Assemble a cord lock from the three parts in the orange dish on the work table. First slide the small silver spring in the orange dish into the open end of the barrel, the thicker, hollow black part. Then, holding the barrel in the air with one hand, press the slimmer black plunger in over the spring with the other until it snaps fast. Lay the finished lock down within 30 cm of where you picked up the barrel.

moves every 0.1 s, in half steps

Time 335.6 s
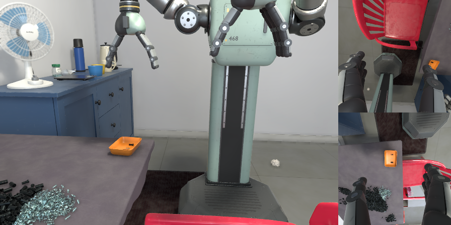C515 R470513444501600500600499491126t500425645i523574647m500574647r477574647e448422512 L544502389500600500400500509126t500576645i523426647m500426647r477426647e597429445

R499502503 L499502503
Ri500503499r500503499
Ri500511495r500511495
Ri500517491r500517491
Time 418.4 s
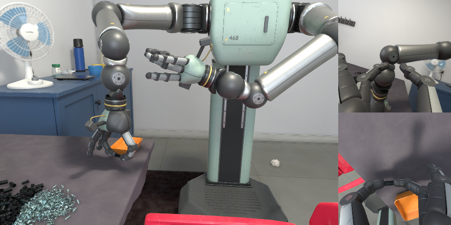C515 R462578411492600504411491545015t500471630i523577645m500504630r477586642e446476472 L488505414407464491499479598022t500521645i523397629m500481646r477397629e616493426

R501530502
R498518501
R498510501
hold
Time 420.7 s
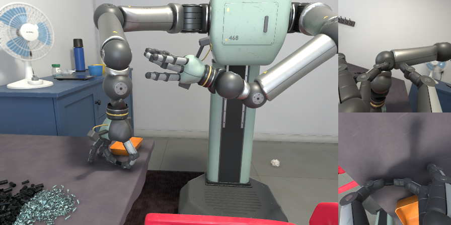C515 R462583411491599505411490544016t500470630i523578645m500504631r477586642e447478470 L487505414407464491499479598022t500521645i523397629m500481646r477397629e616493426

Rt500500501i500500501
Ri500499500m500500499
Rt500500501i500501499m500499498
Rt500498504m500500499r500501500
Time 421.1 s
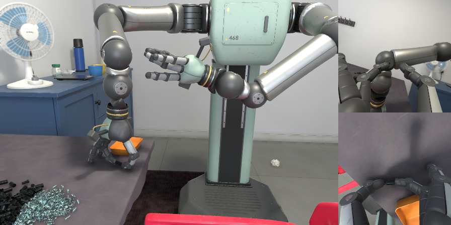C515 R462583411491599505411490544020t500469631i523578645m500507631r477587641e447478470 L487505414407464491499479598022t500521645i523397629m500481646r477397629e616493426

R499502503i500502499m500500499
Rm500500499
hold
Rt500499501
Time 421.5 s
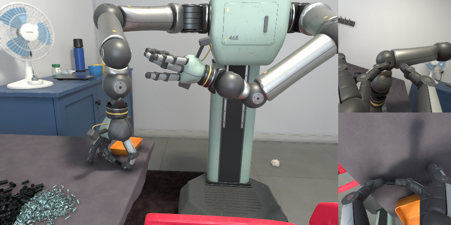C515 R462582411491600504411490545021t500469634i523580644m500508631r477586642e447478470 L487505414407464491499479598022t500521645i523397629m500481646r477397629e616493426

Rt500500499m500499499
Rt500500498
Rt500501497
hold
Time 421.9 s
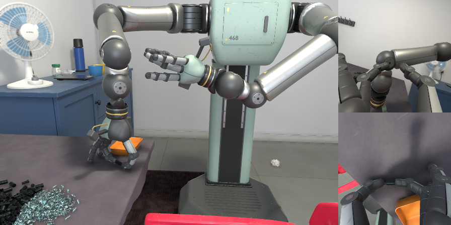C515 R462583411492600505411490544021t500469632i523580644m500508630r477586642e447478470 L487505414407464491499479598022t500521645i523397629m500481646r477397629e616493426

hold
Rt500500499
hold
Ri500499500
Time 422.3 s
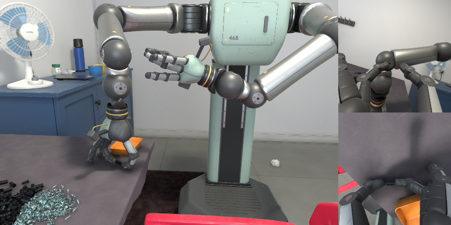C515 R462583411491600505411490544021t500469631i523580644m500508630r477586642e447478470 L487505414407464491499479598022t500521645i523397629m500481646r477397629e616493426

R500498500m500498500
R500490500
R500476500
R499462503i500501500
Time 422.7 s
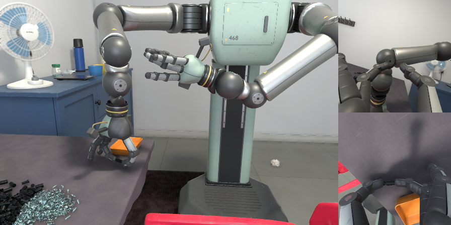C515 R462580411491600505411490544021t500468630i523579644m500507631r477586642e447477471 L487505414407464491499479598022t500521645i523397629m500481646r477397629e616493426

R501444502t500499500
R501428502t500499500m500499499e494450507
R503418501t500501500e498436505
R503422501499500498500t500501500e503436503
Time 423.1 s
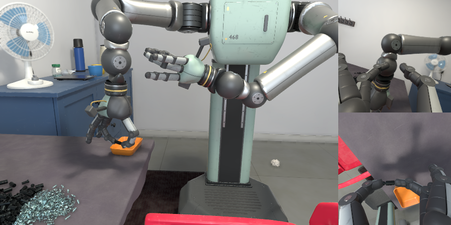C515 R462564411491600504411490544022t500467630i523580644m500507630r477586642e445468473 L487505414407464491499479598022t500521645i523397629m500481646r477397629e616493426

R501444502e505448502
R500462500e506462499
R498484501
hold
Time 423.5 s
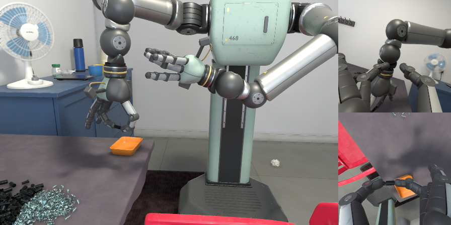C515 R462555411491600504411491545021t500468631i523580644m500507630r477586642e446460474 L487505414407464491499479598022t500521645i523397629m500481646r477397629e616493426

R499502503
hold
R501504502t500501500
R501514502
R499528503
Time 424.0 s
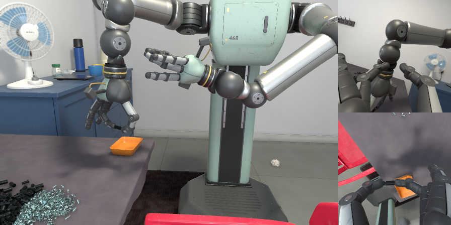C515 R462556411492600504411491545021t500468631i523580644m500507630r477586642e446460473 L487505414407464491499479598022t500521645i523397629m500481646r477397629e616493426

R498550501
R498568501
R499578503
R499576503
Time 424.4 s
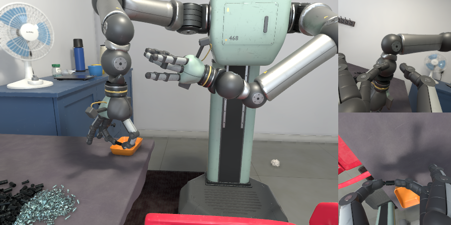C515 R462570411492600505411491545021t500468631i523580644m500507630r477586642e447466471 L487505414407464491499479598022t500521645i523397629m500481646r477397629e616493426

R496564502
R499550503
R501534502t500501500
R499524503
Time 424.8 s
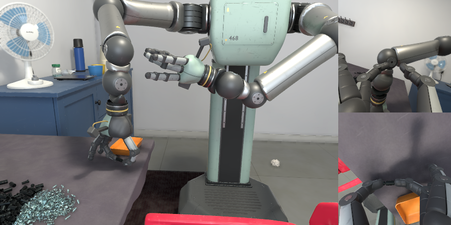C515 R462581411492600504411491544021t500468631i523580644m500507630r477586642e448471468 L487505414407464491499479598022t500521645i523397629m500481646r477397629e616493426

R498514501m500499500
R498508501m500500499
Rm500501500
R498502501500500500500m500500499
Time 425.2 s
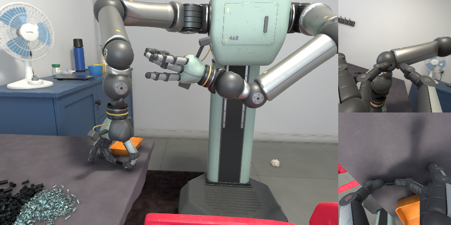C515 R462583411492600504411491545022t500468631i523581644m500508630r477586642e448472468 L487505414407464491499479598022t500521645i523397629m500481646r477397629e616493426

Rt500497505i500503498m500505500r500505497
Rt500496506i500506497m500509500r500506496
R501502502t500495506i500519488m500513500r500511492
Rt500494505m500512500r500508494
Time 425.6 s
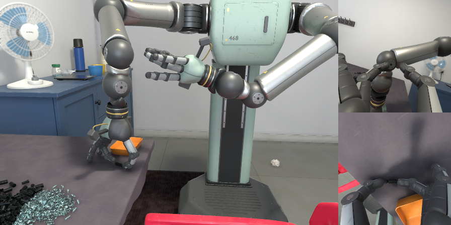C515 R462582411492600504411491545029t500468634i523588640m500515630r477590639e448472468 L487505414407464491499479598022t500521645i523397629m500481646r477397629e616493426

Ri500513491m500511501r500512490
Rt500493503i500507495
Rt500493503r500509492
Rt500492503i500502498m500502500r500506495
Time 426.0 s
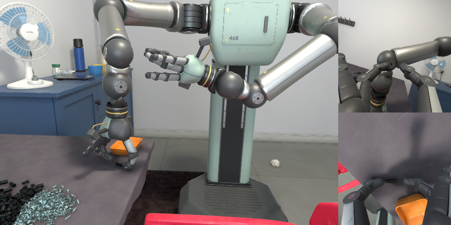C515 R462582411492600504411491545040t500468635i523601631m500525631r477597634e448472468 L487505414407464491499479598022t500521645i523397629m500481646r477397629e616493426

Rt500491503r500506495
R501508502r500503498
Rt500490502i500503497r500503497
R501504502t500489502
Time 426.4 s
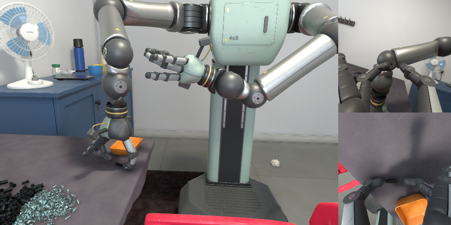C515 R462582411492600504411491545042t500466635i523601631m500526631r477601631e448472468 L487505414407464491499479598022t500521645i523397629m500481646r477397629e616493426

R501498502t500489502
R501482502t500490502
R501464502t500492501e501474502
R501442502t500499503
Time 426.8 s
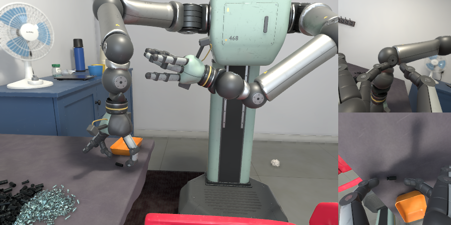C515 R462578411492600504411491545053t500456637i523601631m500526631r477602629e448469469 L487505414407464491499479598022t500521645i523397629m500481646r477397629e616493426

R503426501t500502503
R501420502t500505501
R498422501t500506498
R500442500t500505496
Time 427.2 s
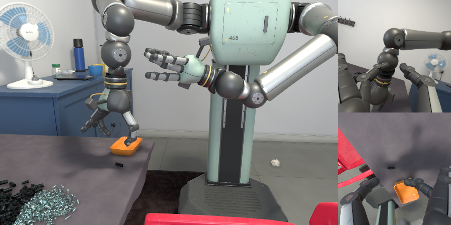C515 R462560411491600504411491545050t500458639i523601631m500526631r477603629e446462473 L487505414407464491499479598022t500521645i523397629m500481646r477397629e616493426

R500464500
R498486501t500502497
R499496503t500502497
Rt500502496
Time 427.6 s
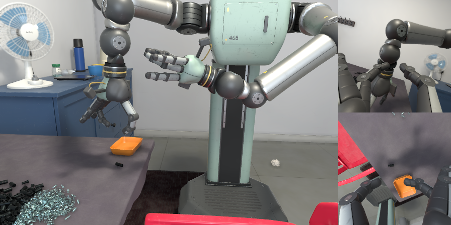C515 R462555411491600504411490545046t500463634i523601631m500526631r477603629e446460474 L487505414407464491499479598022t500521645i523397629m500481646r477397629e616493426

Rt500503496
Rt500503496
Rt500503497
Rt500503498
Rt500503499
R500502500t500503500
Rt500503500
Rt500503500
